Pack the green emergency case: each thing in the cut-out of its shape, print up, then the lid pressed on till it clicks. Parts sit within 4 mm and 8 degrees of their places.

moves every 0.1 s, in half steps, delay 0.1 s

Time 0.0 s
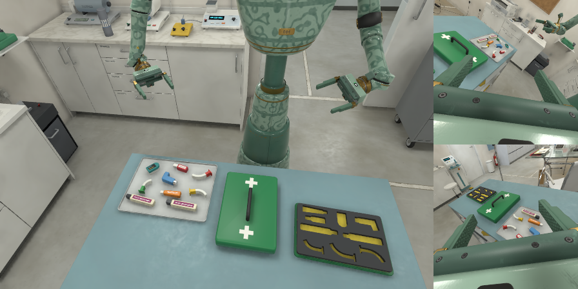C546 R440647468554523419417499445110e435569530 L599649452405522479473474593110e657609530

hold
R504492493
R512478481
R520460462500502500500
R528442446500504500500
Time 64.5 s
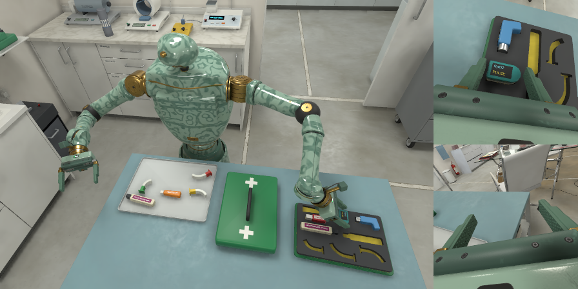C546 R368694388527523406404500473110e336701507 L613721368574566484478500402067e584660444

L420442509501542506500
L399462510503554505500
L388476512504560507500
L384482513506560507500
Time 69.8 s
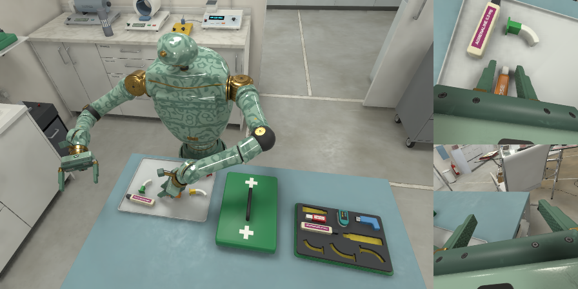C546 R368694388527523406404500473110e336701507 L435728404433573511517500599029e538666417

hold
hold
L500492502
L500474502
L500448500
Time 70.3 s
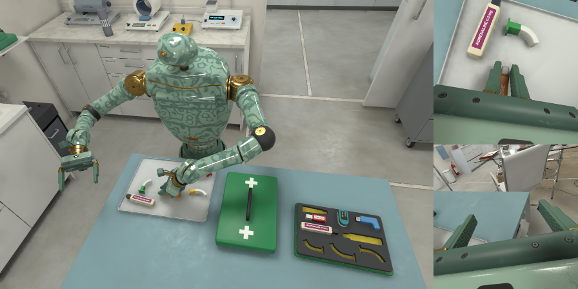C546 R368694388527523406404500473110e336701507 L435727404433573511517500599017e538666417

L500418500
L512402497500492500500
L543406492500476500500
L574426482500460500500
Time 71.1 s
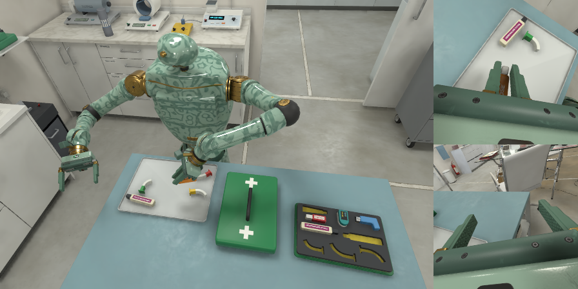C546 R368694388527523406404500472110e336701507 L457702398434573482474500597017e558644426

L611500475502438500500
L613500473500438498500
L613502475500438498500e559510550
L615502475500438498500e550512548
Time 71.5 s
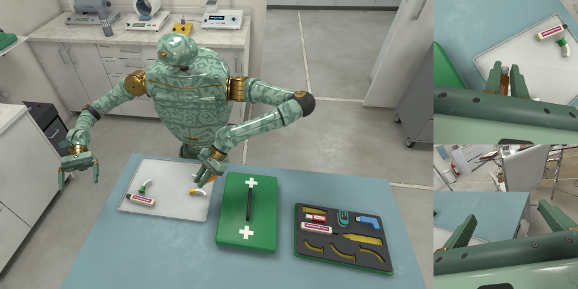C546 R368694388527523406404500472110e336701507 L480701393448573456435500576017e574643437

L616500476500438498500e546512547
L618502476501438498500e541514544
L616502478501438498500e534512539
L617500480500438498500e527510535
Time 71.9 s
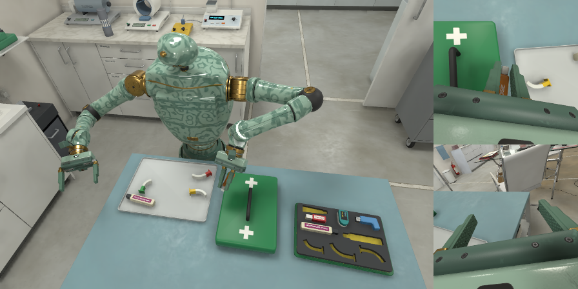C546 R368694388527523406404500473110e336701507 L504702388471573438409499541017e584646448

L619500482500436498500
L619500482501436498500
L620502484501438498500
L620502484501438498500
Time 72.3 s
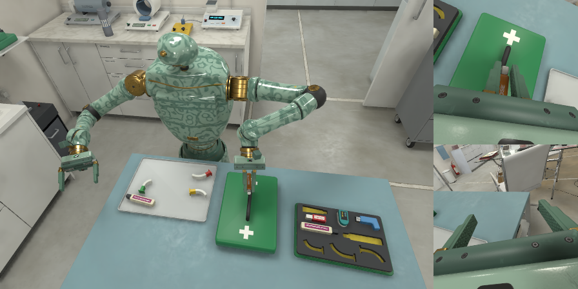C546 R368694388527523406404500473110e336701507 L528701384501573432400499497017e590649455

L620502486500438498500e505502513
L618500488500438498500
L617500489501438498500
L617500491501436498500
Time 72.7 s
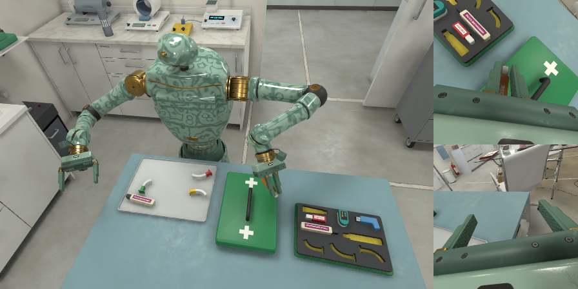C546 R368694388527523406404500473110e336701507 L553701381530573439411499455017e592651459

L617500491501436498500
L616500493501438498500e491490488
L616500493501438498500e488484482
L614504493501438498500
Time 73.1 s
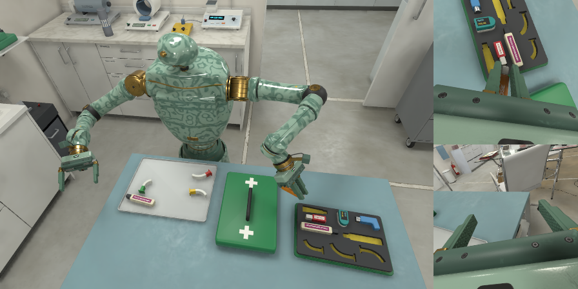C546 R368694388527523406404500473110e336701507 L577702378553573458439499421017e592651458

L612516494501438498500
L598536495500446498500
L559566498500468498500
L525580500500486498500
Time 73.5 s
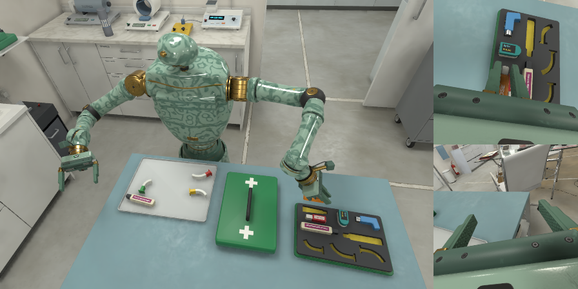C546 R368694388527523406404500473110e336701507 L598707377566573483476499403017e588650452

L508570500
L502548501
L500528502
L499514502
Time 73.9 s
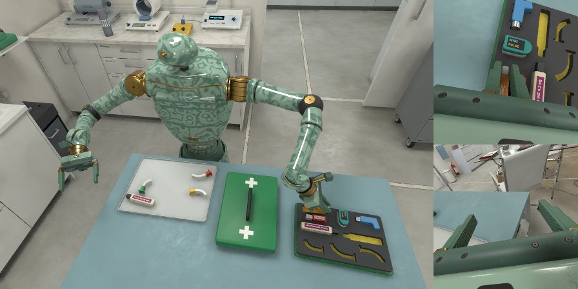C546 R368694388527523406404500473110e336701507 L600720377567573485479500402017e587655449

hold
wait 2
L500500500
L500502500500504500500
L500504500
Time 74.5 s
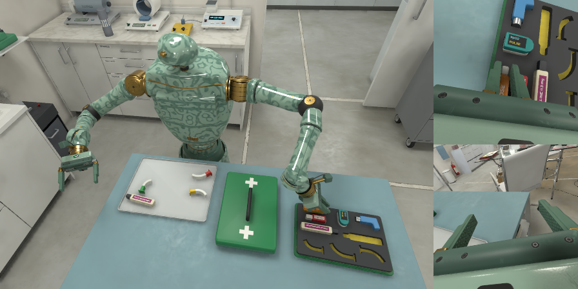C546 R368694388527523406404500473110e336701507 L599721377567573485479500402017e587656448

L500504502
L500506502
L500508502
L500508500
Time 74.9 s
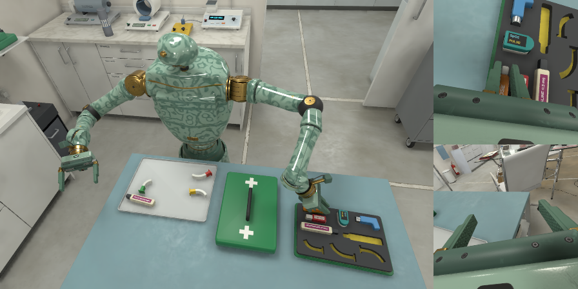C546 R368694388527523406404500473110e336701507 L599723377567573484477500403017e587656449

L500508500
L500508502
L500508502
L500506500
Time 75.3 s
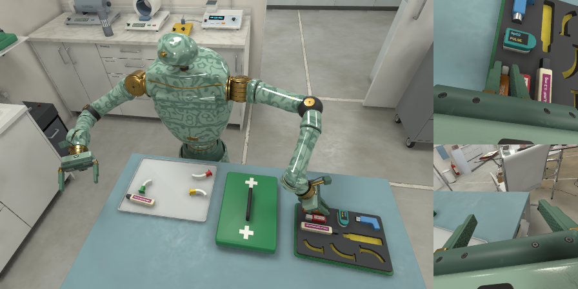C546 R368694388527523406404500473110e336701507 L600725377567573484477500403017e587657448

hold
hold
L500500502500502500510
L500500502500502500506
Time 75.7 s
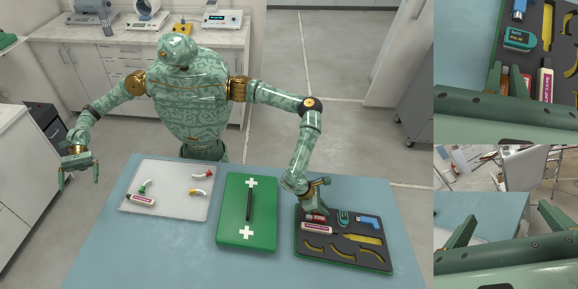C546 R368694388527523406404500473110e336701507 L600725376567573484477500403017e586657448

hold
hold
hold
L500484500
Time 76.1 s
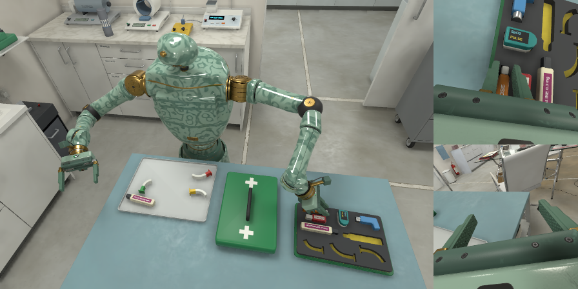C546 R368694388527523406404500473110e336701507 L599725377567573483476500403023e587657448

L498464500
L475444506500506500500
L446434513500516500500e508468517
L412444519500526500500
